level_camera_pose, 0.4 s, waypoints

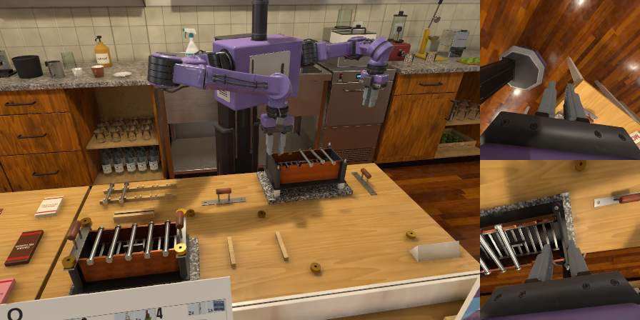R 117 482 918, 1 100 -1, -98 1 -18, 30. L 527 424 1219, 0 100 0, 59 0 -81, 18. Base. Camera 636, 0 49 87, 100 0 0
R529620480501600499402501482030 L632606555500600500559500419018 B500500500

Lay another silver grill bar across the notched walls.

R485621475500600500401500483030
